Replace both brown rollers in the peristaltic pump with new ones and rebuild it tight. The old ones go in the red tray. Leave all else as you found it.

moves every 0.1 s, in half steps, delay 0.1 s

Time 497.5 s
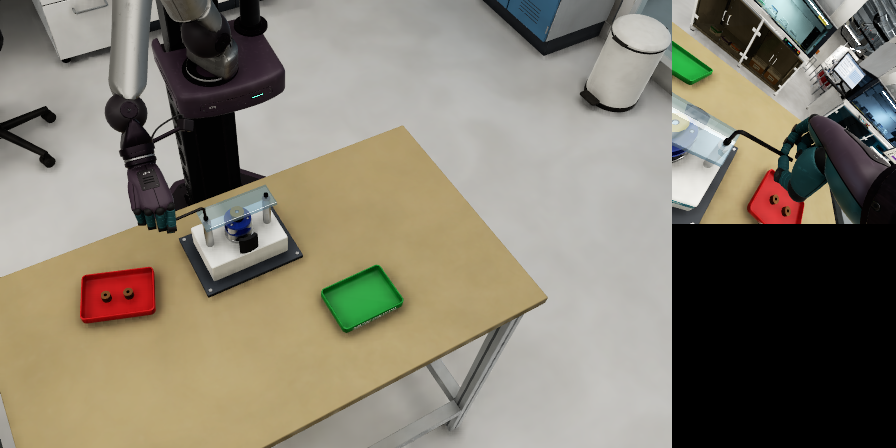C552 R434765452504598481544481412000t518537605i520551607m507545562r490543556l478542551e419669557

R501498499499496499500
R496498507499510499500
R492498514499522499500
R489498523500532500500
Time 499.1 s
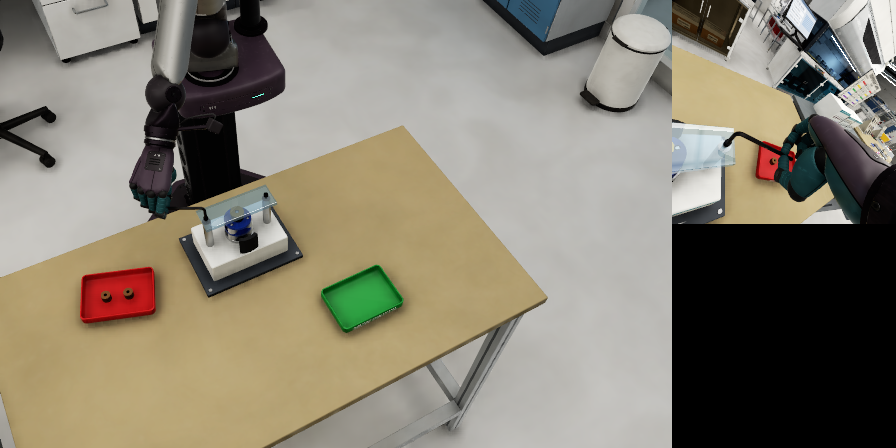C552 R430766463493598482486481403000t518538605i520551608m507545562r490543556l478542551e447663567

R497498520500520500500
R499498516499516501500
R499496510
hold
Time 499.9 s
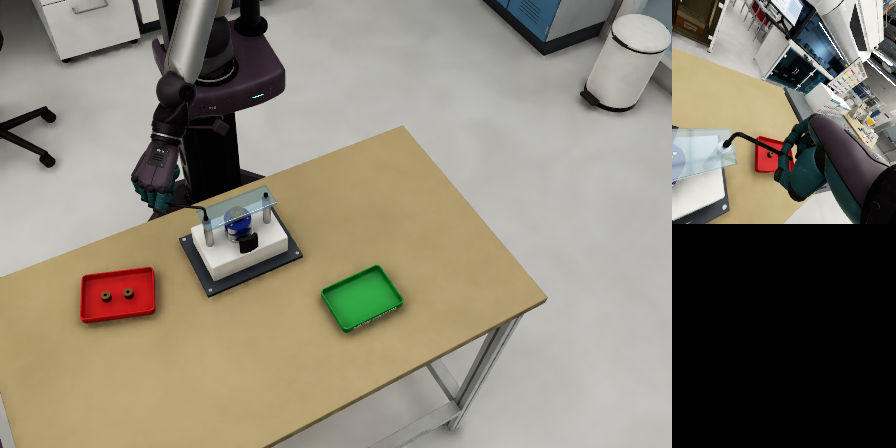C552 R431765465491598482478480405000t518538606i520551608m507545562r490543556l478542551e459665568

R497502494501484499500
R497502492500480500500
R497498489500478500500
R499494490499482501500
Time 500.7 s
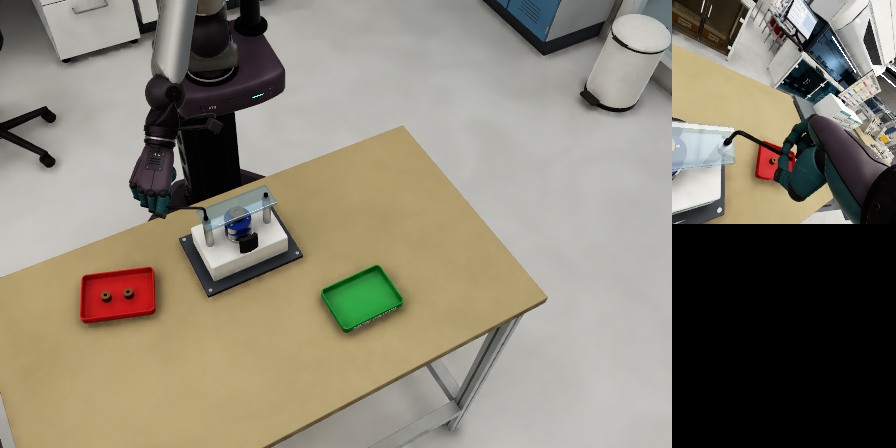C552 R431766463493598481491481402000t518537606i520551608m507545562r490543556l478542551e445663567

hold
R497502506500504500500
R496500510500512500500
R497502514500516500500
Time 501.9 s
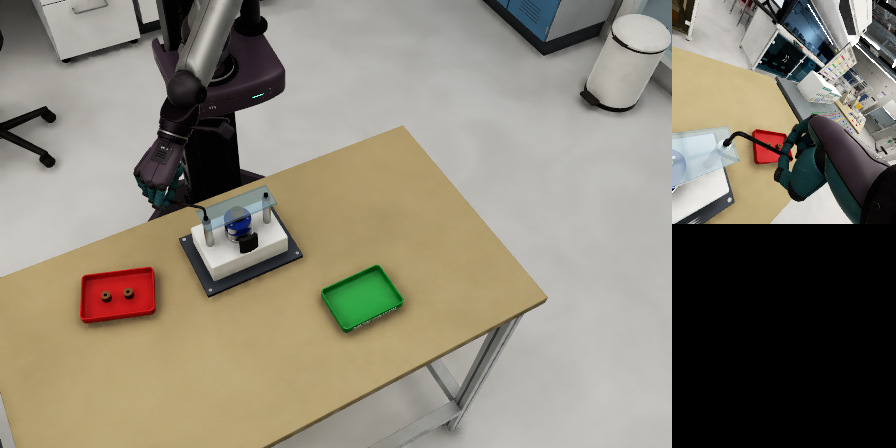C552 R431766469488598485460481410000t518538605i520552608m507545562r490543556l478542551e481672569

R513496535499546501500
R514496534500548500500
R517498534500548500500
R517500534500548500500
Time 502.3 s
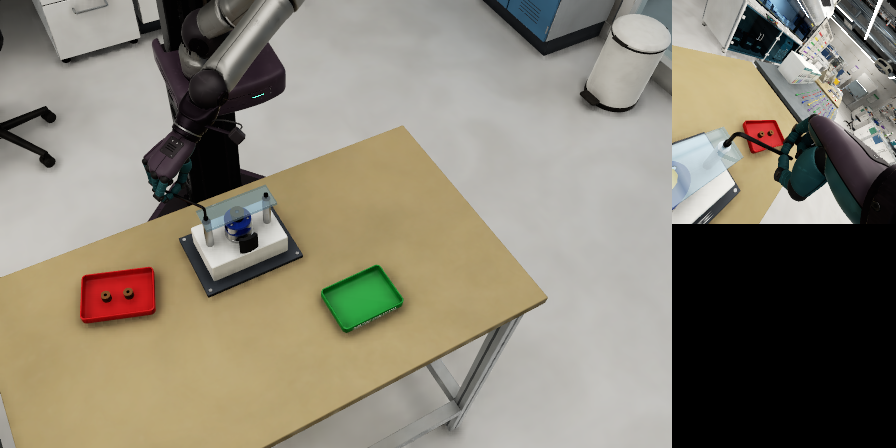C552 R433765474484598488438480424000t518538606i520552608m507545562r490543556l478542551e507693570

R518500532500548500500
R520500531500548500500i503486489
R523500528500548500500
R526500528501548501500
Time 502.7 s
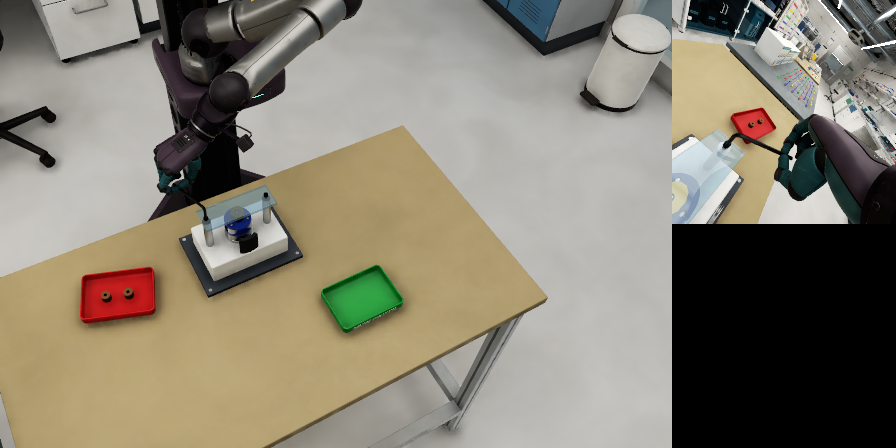C552 R436765478481598492420480443000t518538606i519552608m507545562r490543556l478542551e520714571

R527500527501548501500e532598490
R528500525501548501500e523588483
R524502521501542501500e516568484
R518502515501530499500e508540489
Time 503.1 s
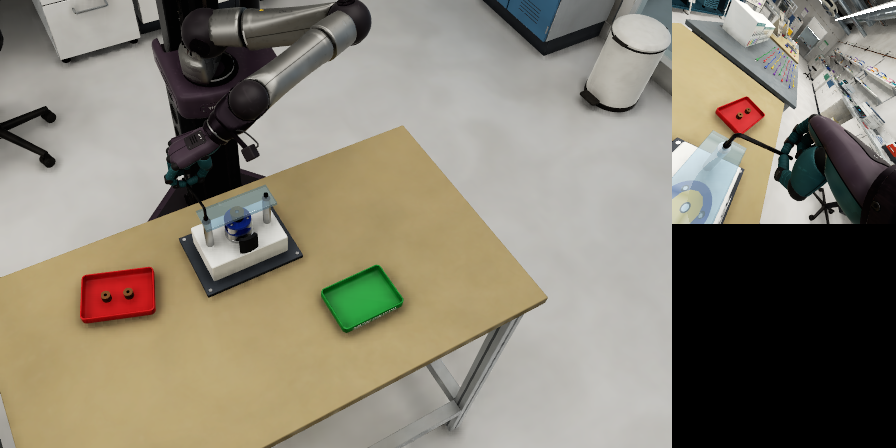C552 R440765481479598497409479465000t518539606i519552608m507545562r490543556l478542551e524728569

Re503520492
R506500508
hold
hold
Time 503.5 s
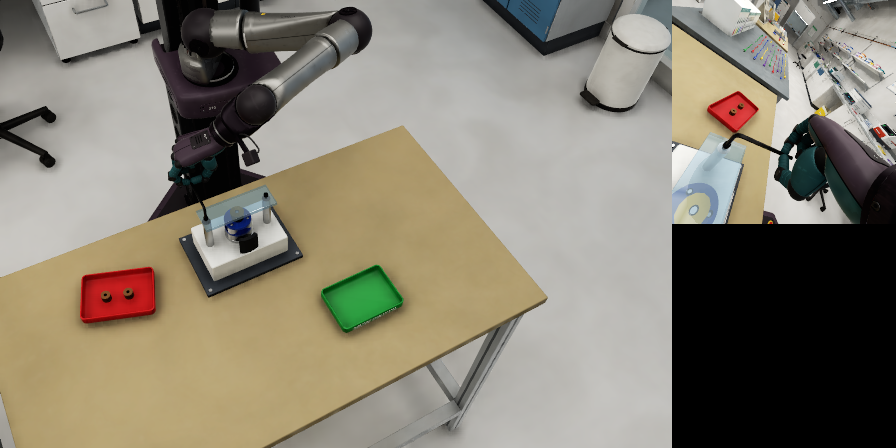C552 R441765482480598498406480471000t518539606i519552608m507545562r490543556l478542551e525730568

R493500501501486501500
R484500496500474500500
R479502493499464499500
R476502490493462496500
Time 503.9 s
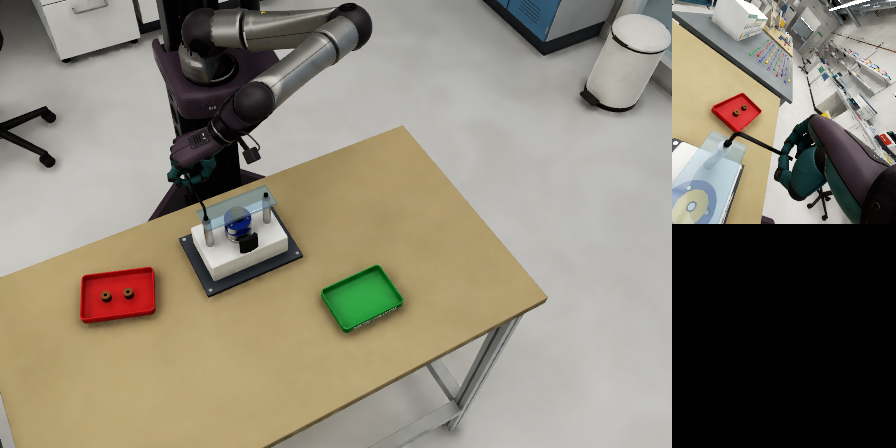C552 R440765481481598495411480459000t518538606i519551608m507545562r490543556l478542551e524726570

R479502490490468493500
R482504490486474492500
R482504493486478489500i503488491
R483502494484480487500
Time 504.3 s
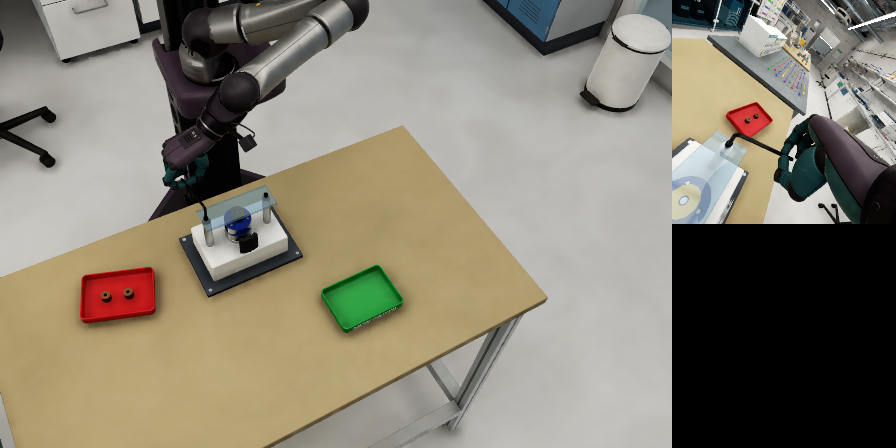C552 R438765479486598487417481448000t518537606i519551607m507545562r490543556l478542551e521715572

R486500494486482489500
R490500496487488487500
R494500500489498489500
R499498504490506490500
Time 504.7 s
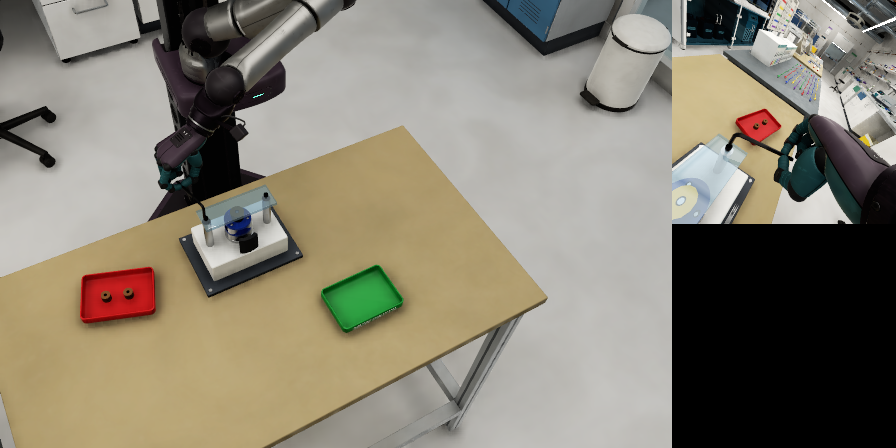C552 R436765478495597478419483444000t518537606i519551607m507545562r490543556l478542551e515704574

R501498507490510493500e510516507
R503496506491510494500
R501496504494506494500
hold
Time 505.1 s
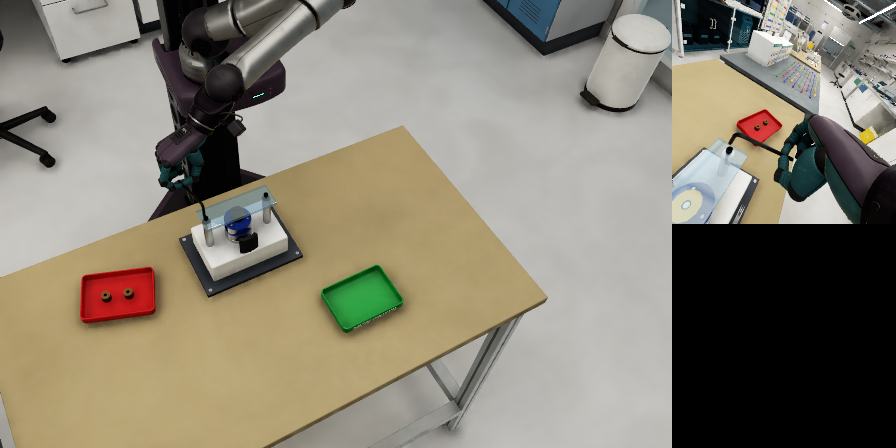C552 R437765479496597475416483448000t518537606i519551607m507545562r490543556l478542551e517706575

hold
hold
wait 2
R493500499
hold
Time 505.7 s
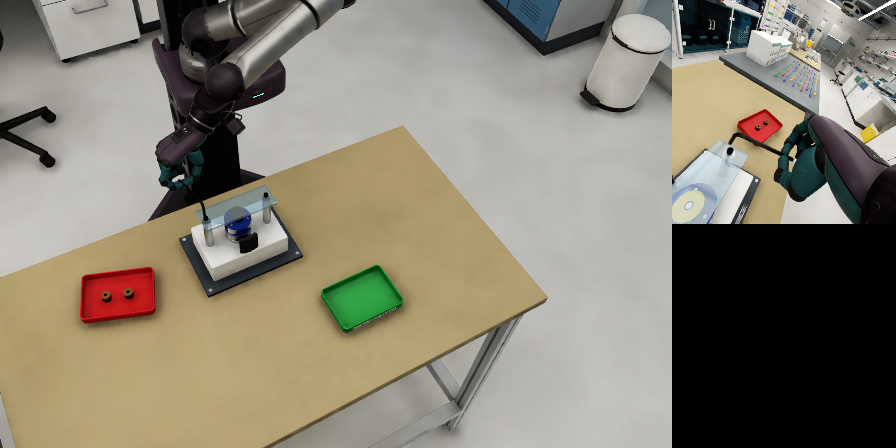C552 R437765479497597474416484448000t518537606i519551607m507545562r490543556l478542551e516706575

hold
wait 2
R497496503
R496492501
R496490501
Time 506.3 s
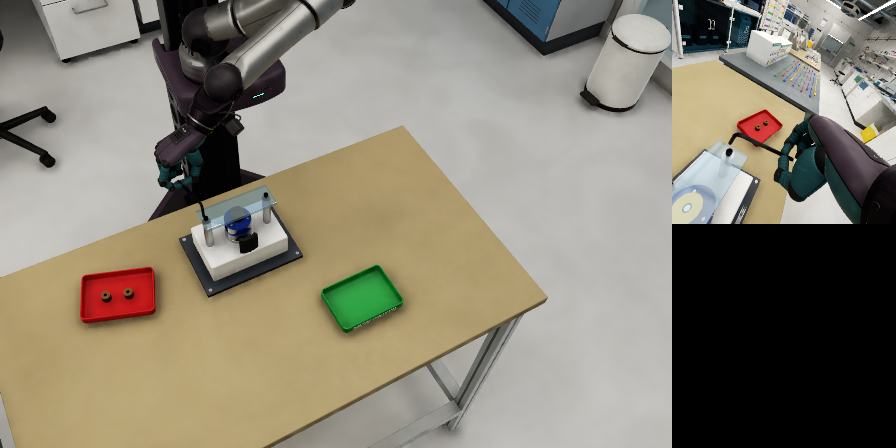C552 R437765478497597474416484448000t518537606i519551607m507545562r490543556l478542551e516705575

R497490500
hold
hold
hold
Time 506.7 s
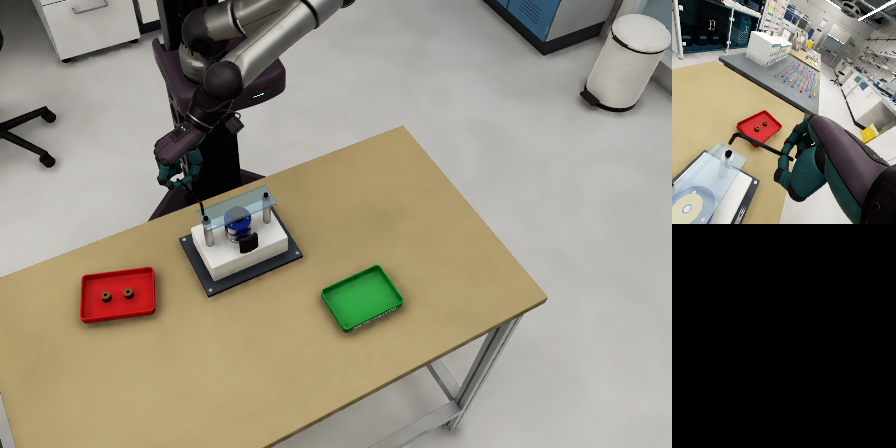C552 R437764478497597474416484448000t518537606i519551607m507545562r490543556l478542551e516705575

hold
R497492503
R497484503
R496476501
R496472501
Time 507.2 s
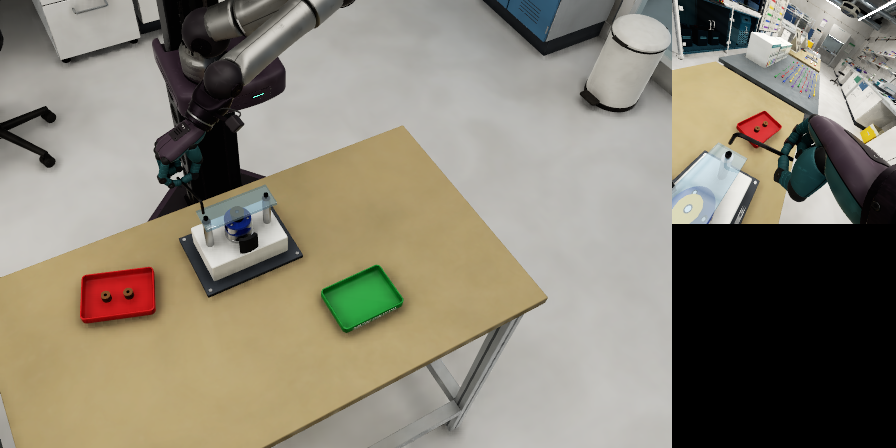C552 R437762478497597474416484448000t518537606i519551607m507545562r490543556l478542551e516705575

R496478501
hold
hold
hold
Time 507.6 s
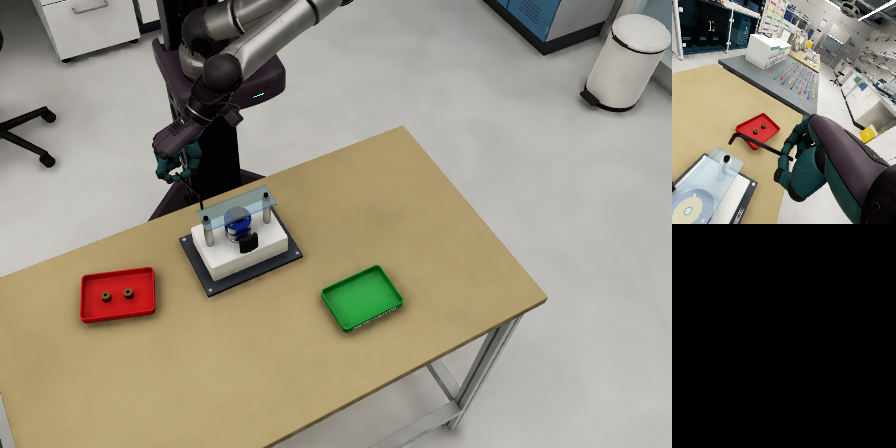C552 R437759478497597474416484448000t518537606i519551607m507545562r490543556l478542551e516705576

R497498500
hold
R503496503507500493500
R513490504518502479500
R521488507535504462500t501511494i502489492
R525492508551506443500e432426430
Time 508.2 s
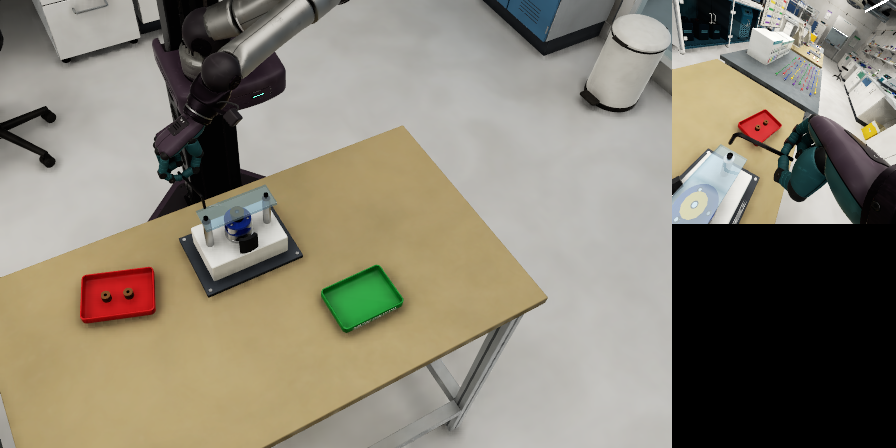C552 R440758479509599486414501449000t518537605i520551607m507545562r490543556l478542551e513701574

R525496508561508431500
R524498510565508423500
R523500508565508418500e375432379
R521502510563508416500e375454373
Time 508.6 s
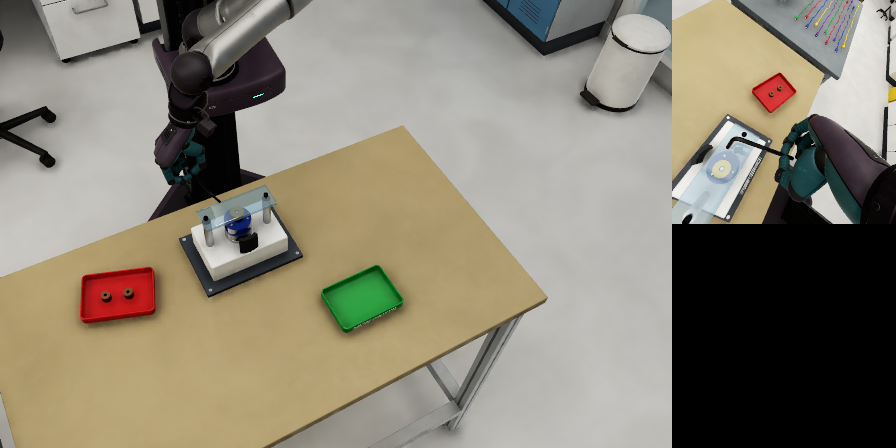C552 R445758482543589514420545460000t517538605i520551607m507545562r490543556l478542551e497688557

R523508508561508414500e378480367
R525516508559508412500e384504367
R524530507558508411500e375518370
R521544504555508408500e355522379
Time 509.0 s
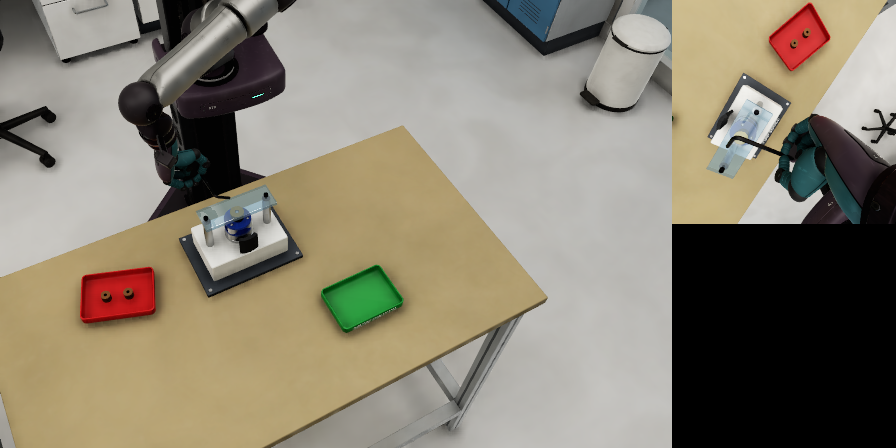C552 R451760484578551536451586486000t517538605i520551607m507545562r490543556l478542551e479687537

R516550501546508419500e355522399
R508552497532506442500e384520427
R506542497517504466500e423518455
R504528499e460512477
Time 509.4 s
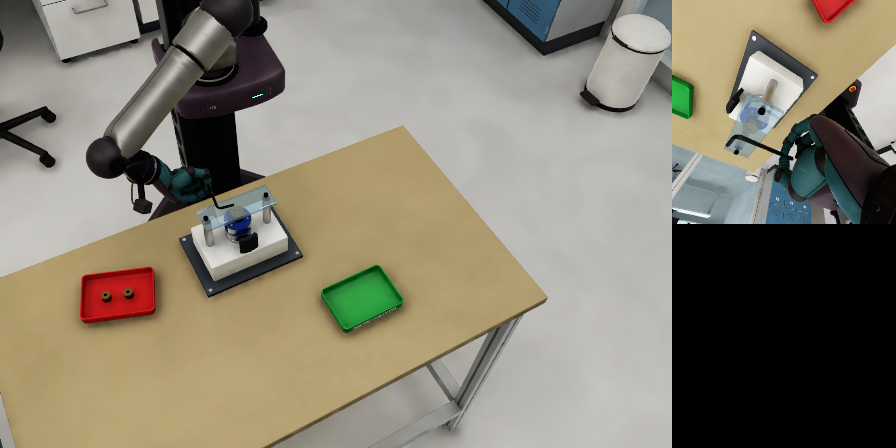C552 R453766483591512540484599507000t517538605i520551607m507545562r490543556l478542551e460690523

hold
R501504501
hold
hold
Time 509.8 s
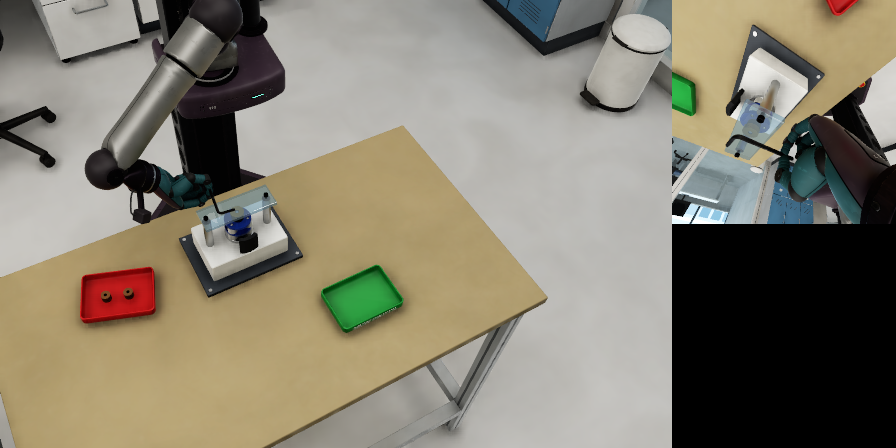C552 R454768483592509539487599508000t517538605i520551607m507545562r490543556l478542551e458690522

hold
Rt503511495
hold
R500498503
hold
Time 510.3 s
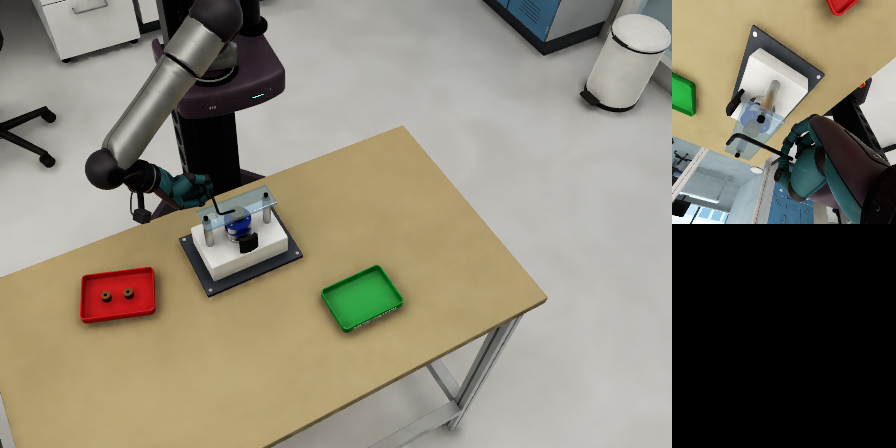C552 R454768483592509539487599508000t518538606i520551607m507545562r490543556l478542551e458690522

hold
R501506501504490504500e494502494
R501512501507482510500e490504493
R501518501507480510500e491508489
R501520501504486507500t502508496i501491494
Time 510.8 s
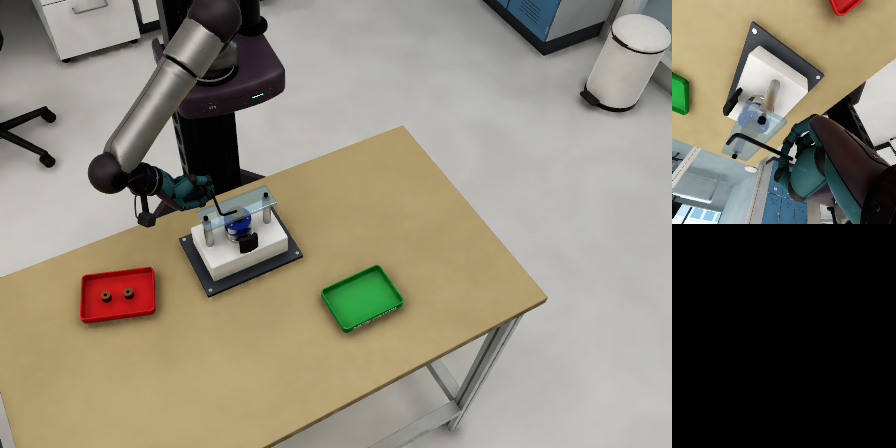C552 R454770483588511547482598510000t518537606i520551607m507545562r490543556l478542551e457691521

R500514503t501503499i500497499
R500508503t500499500i500501500
Rt500497500i500503500
Rt500495499i500504499
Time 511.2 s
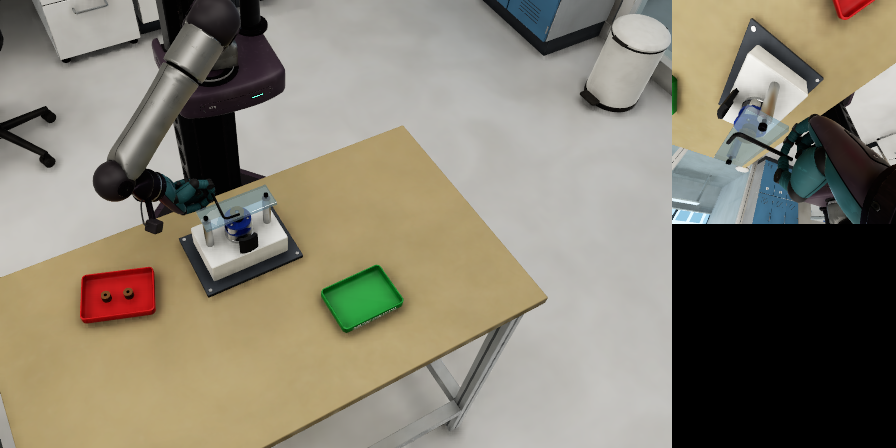C552 R454772484587512548481598510000t518535606i520553608m507545562r490543556l478542551e457692520

Rt500491500i499511499m500499505r500498504l501498504
Rt500495501m500498507l500499503
Rt500500501i499505501m500498508r500498506l501498505
Ri499501501m500500506l500500503
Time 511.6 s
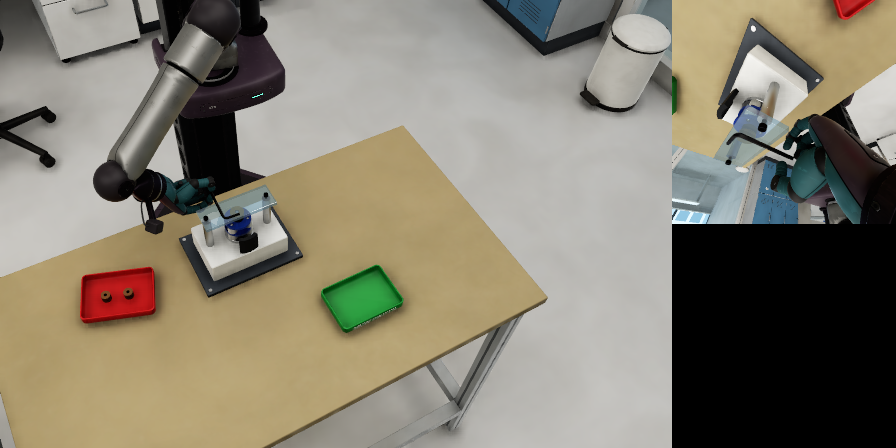C552 R454772484587512548481598510008t518530606i519563608m507543570r490541561l478540556e457692520

Rm500501505r500500504l500500503
Rr500500502l500500502
Rr500500502
Rr500500502l501500501
Rl501500501
hold
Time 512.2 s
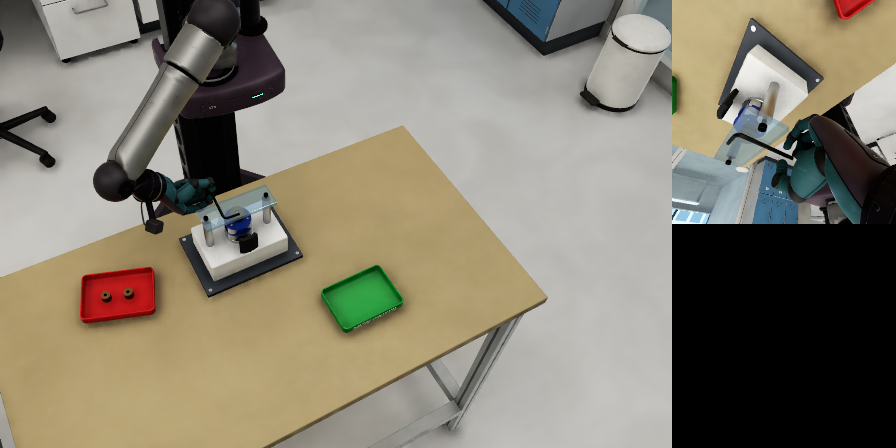C552 R454772484587512548481598510008t518531606i518563608m507544574r490541566l479540559e457692520

R492498497l500499501
R479496490
R469482489494498509500e476486507
R467462493486498526500e490458538
R475440500469496551500
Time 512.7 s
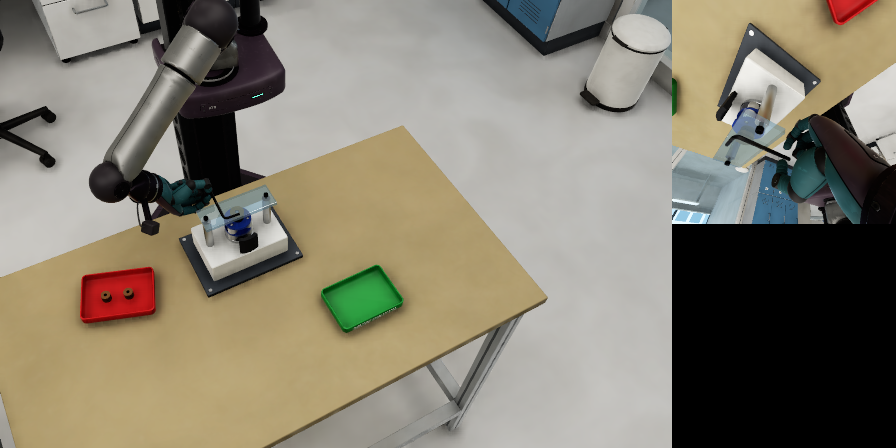C552 R451771482586514549479597508008t518531606i518563608m507544574r490541566l478539560e454690521

R490426507454494578500
R507428504442492595500
R521440493437490603500e570412682
R531460480434490603500e537430670
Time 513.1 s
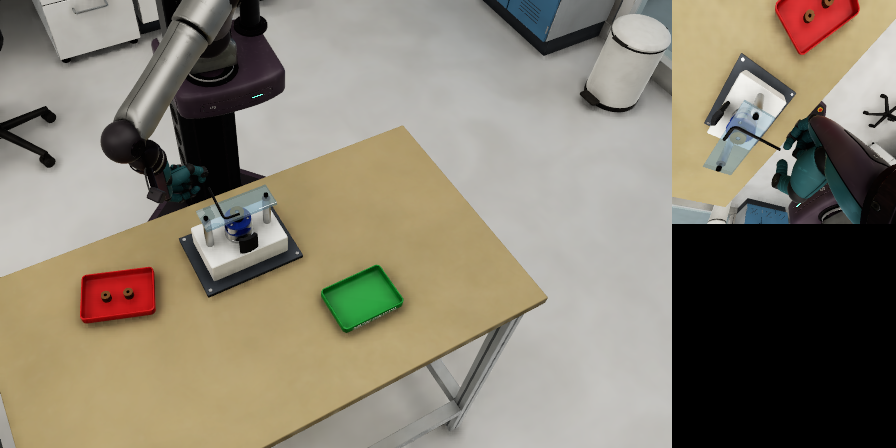C552 R449762482569559542441580485008t518531606i518563608m507544574r490541566l478539560e465674545

R539480469431490606500e516448643
R545498460431490598500e527474603
R547512459438490582500e553500563
R541518467452490560500
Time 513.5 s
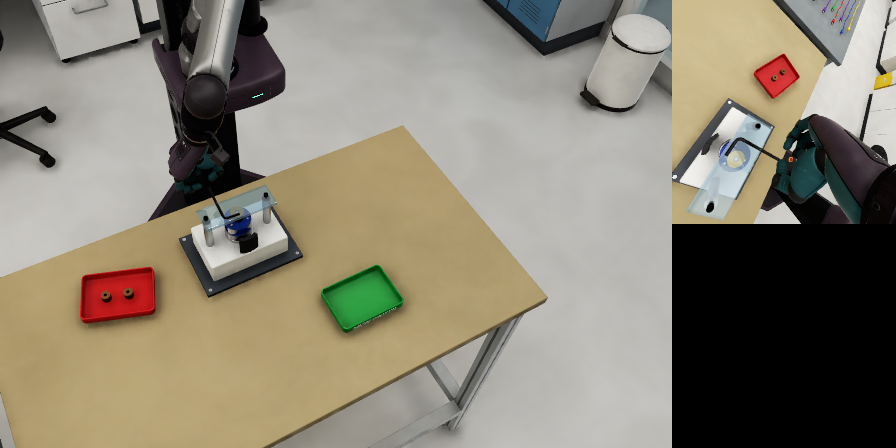C552 R453761476516598512410520461008t518531606i518563608m507544574r490541566l478539560e469669564

R525514480470494535500
hold
R501502499
hold
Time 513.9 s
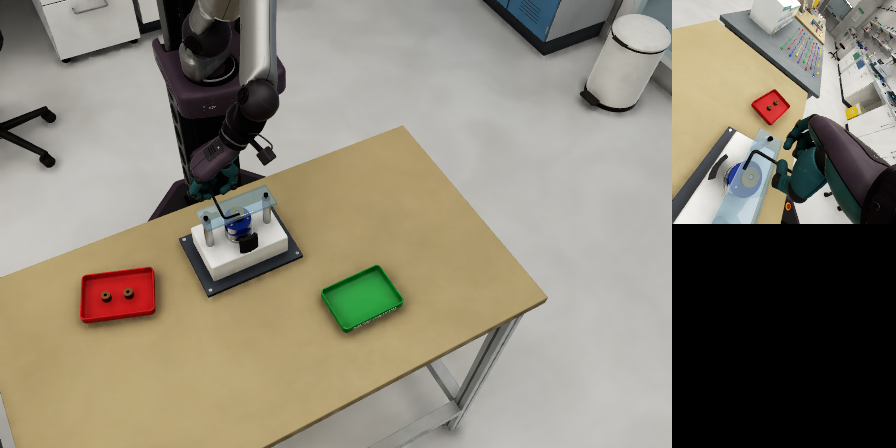C552 R456763473501600500410501457008t518531606i518563608m507544574r490541566l478539560e476671566

hold
R499520501
R499538501500498500500
R497550503
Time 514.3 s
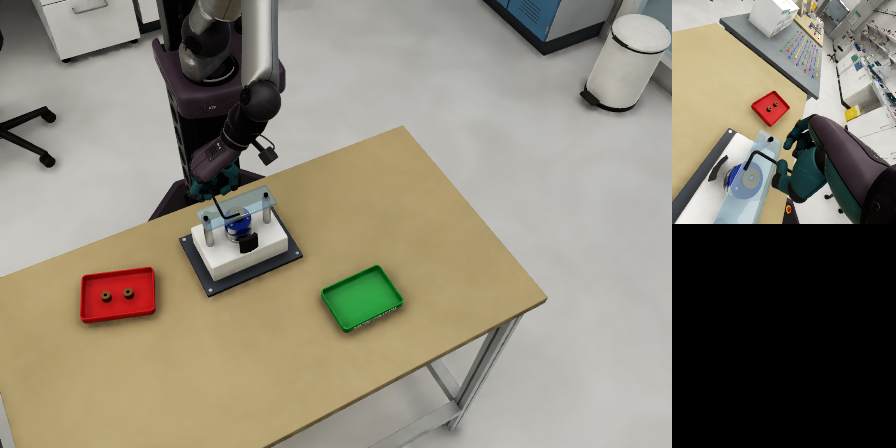C552 R456765472501600500410501457008t518531606i518563608m507544574r490541566l478539560e477671565

R496546501
R496532501
hold
hold
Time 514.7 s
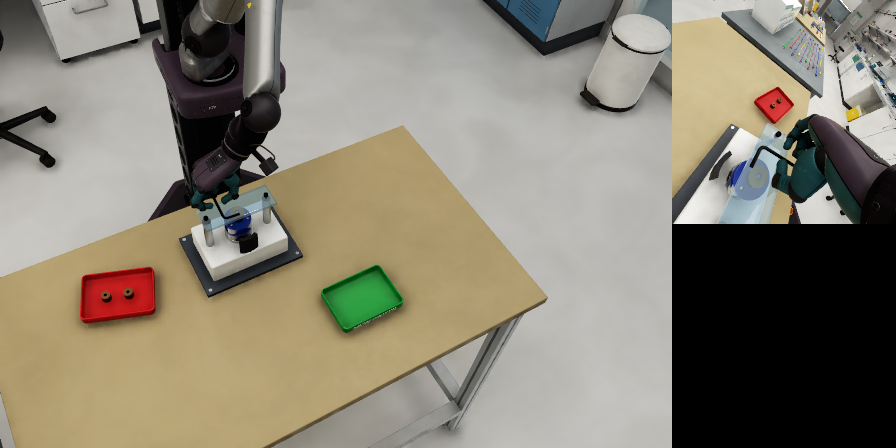C552 R456772472501600500410500456008t518531606i518563608m507544574r490541566l478539560e480673563

R499500501
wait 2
R499500501
R499504501
R499506501
R497508503
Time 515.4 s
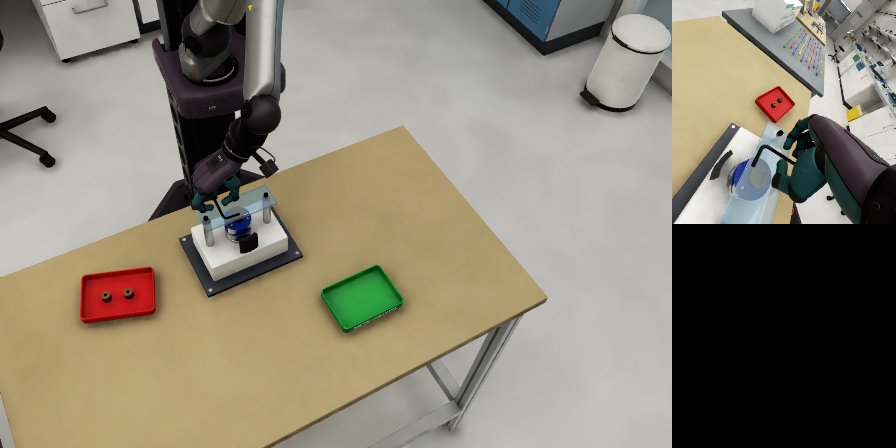C552 R456772472501600500410500456008t518531606i518563608m507544574r490541566l478539560e480674563

R496508501
R497508503
R499498501
R499498501i499500501
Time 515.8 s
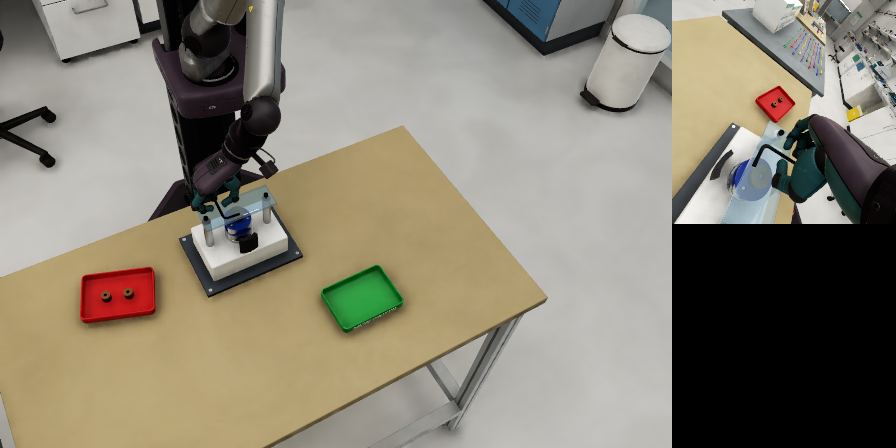C552 R456773472501600499410500456007t518531606i518563607m507544574r490541566l478539560e480674562

hold
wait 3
Rt500505500i500495500
hold
Ri501495500
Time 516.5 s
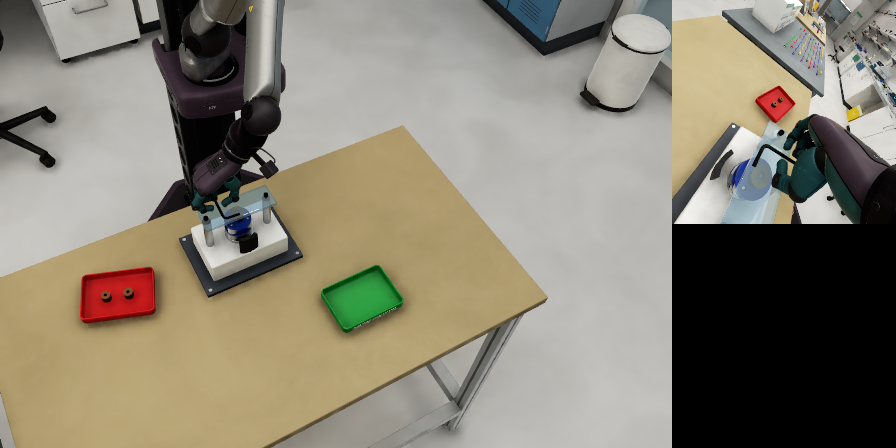C552 R456773472501600500410500456004t518534606i518560608m507544574r490541566l478539560e480674563

Ri501495500
Rt500501500i501495500
Rt500501500i500495500
Rt500503500i500496500
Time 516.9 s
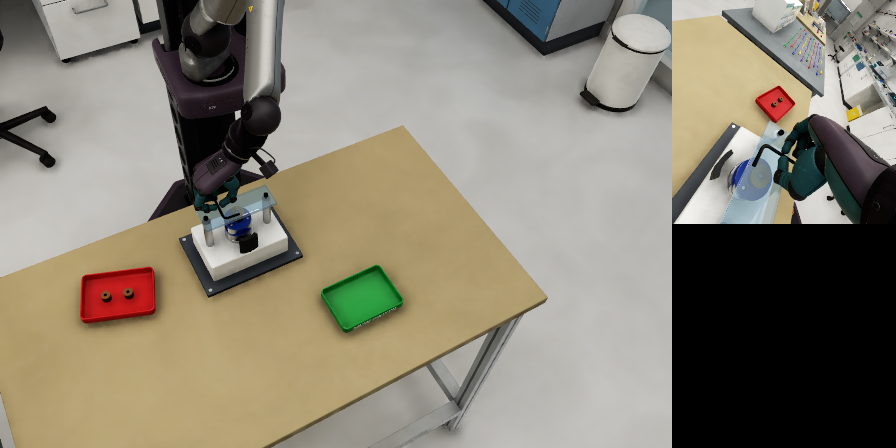C552 R456773472501600500410500456000t518537606i519553608m507544574r490541566l478539560e480674563

Rt499500500i500500501
Rt500501499i500499499
R497502503t501503497i501496497m500500497r500500498l501501498
Rt501505496i501494496r500500497
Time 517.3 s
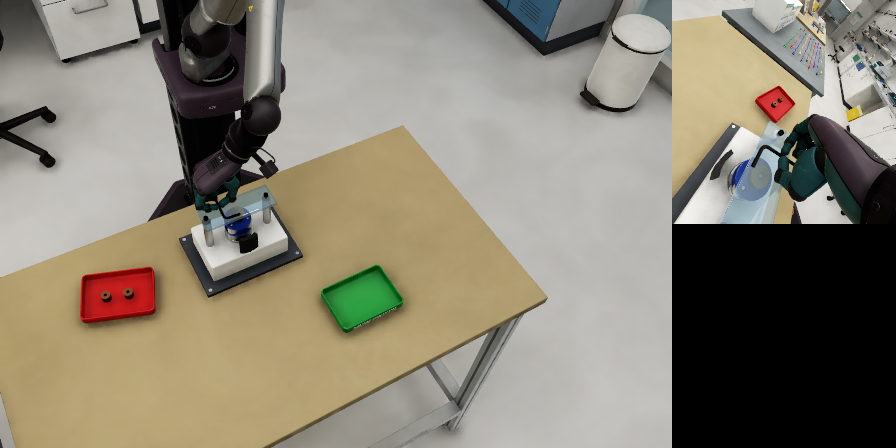C552 R456773472501600500410500456000t517537606i519553608m507544574r490541566l478539559e480674563

Rt501505497i501495497m500500497r500500497l501501497
Rt500506497i501494497m500500497r500500497
Rm500500497r500500497l500500498
R499502501m500500497r500500497l500500498
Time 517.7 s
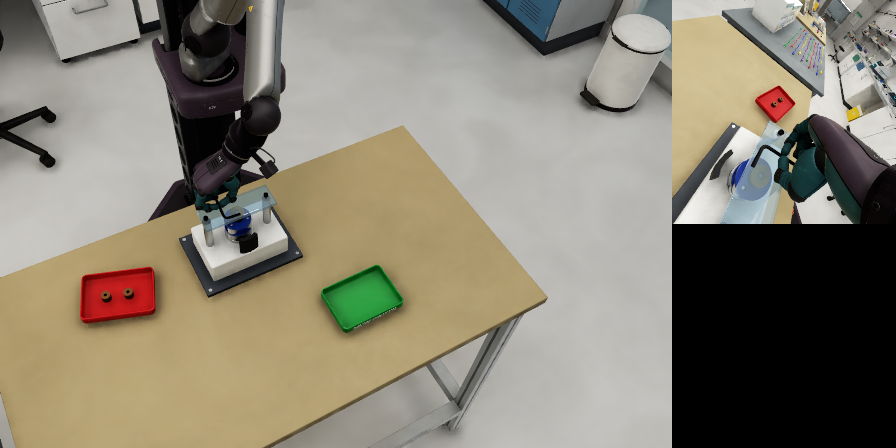C552 R456773473501600500410500456000t518537606i519552607m507544570r490541562l479540556e480674563

Rm500500497l500500498
Rm500500497r500501497l500501498
R499500501
Rm500500497r500501497l500501498
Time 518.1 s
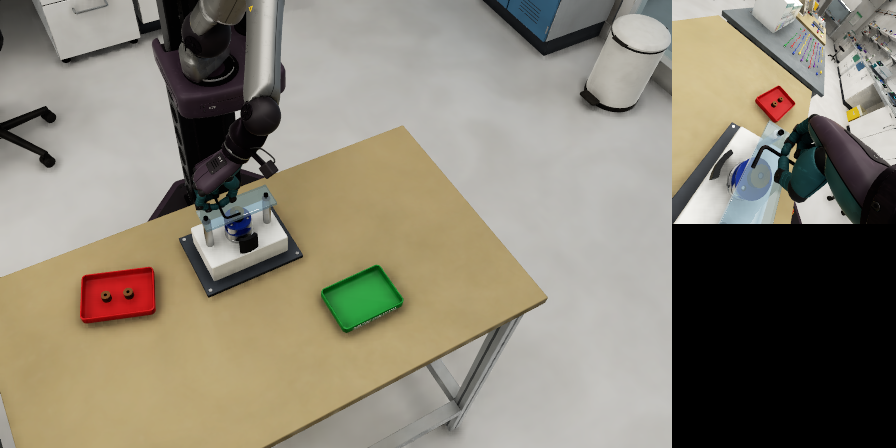C552 R456773473501600500410500456000t518537606i519552607m507544566r490541559l478541553e480674563

hold
hold
R499486501m500501499r500501499l500501499
R499472501500498500500
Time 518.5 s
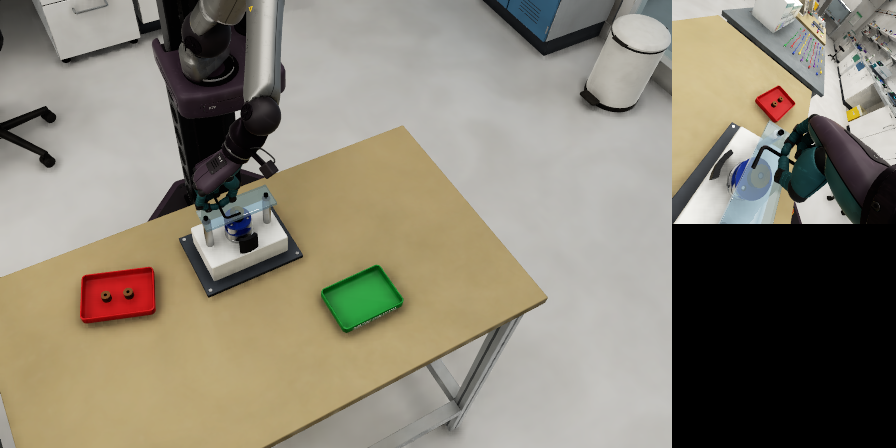C552 R456773473501600500410500456000t517537606i519552607m507544563r490542556l478541552e480674563

R499452501500496500500
R504438501500490500500
R520440506500482500500
R542448508500470500500
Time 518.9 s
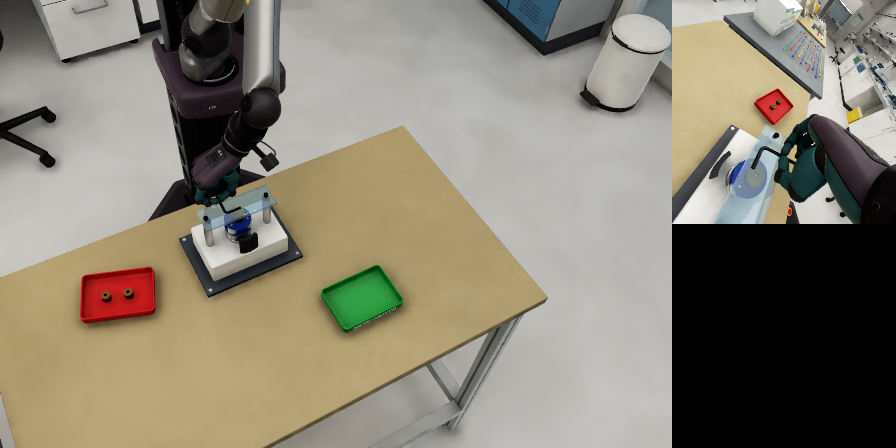C552 R457765473501600500412500453000t517537606i519552608m507545563r490543556l478542551e475670567

R576466514499452499500
R605482517499434499500
R630492522499414499500
R644496525499398499500
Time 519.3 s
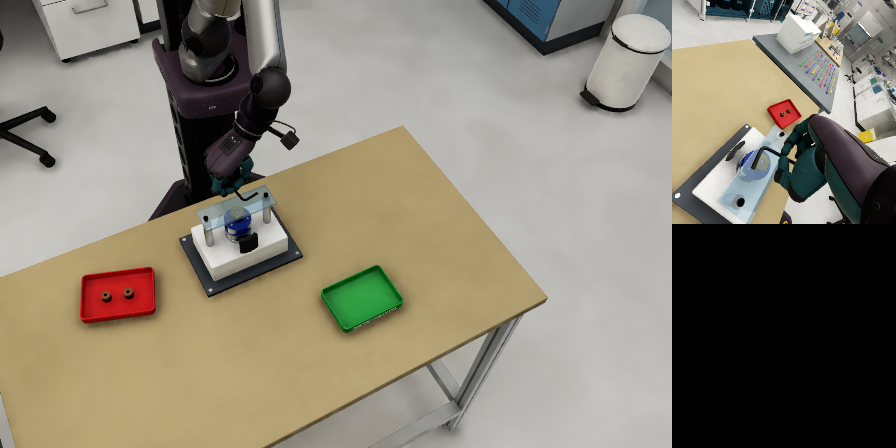C552 R472760475501600500432500426000t517537606i519552608m507545563r490543556l478542551e469667574

R650498528499384499500
R650498528500376497500
R642498525499378496500
R630496522499382496500
